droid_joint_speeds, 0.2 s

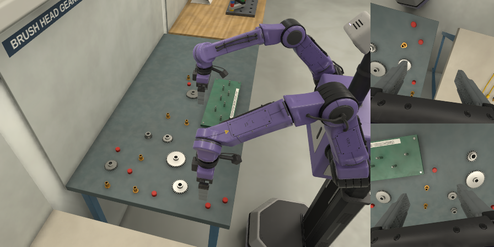R joints 140 -4 16 67 18 -88 43, 593 -125 251, 0 0 -100, 0 100 0, 94. L joints 158 -1 -14 95 28 -75 5, 509 331 249, 0 0 -100, 0 100 0, 94. Torso joints 766. Base. Camera 458 859 1063, 15 -69 -71, -98 -21 -1

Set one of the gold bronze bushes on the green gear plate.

[0.02, 0.01, 0.00, 0.03, -0.01, 0.02, -0.01, 0.00, 0.03, -0.01, 0.00, 0.04, -0.01, 0.02, -0.01, 0.00, 0.000, 0.107, 0.005, 0.54]
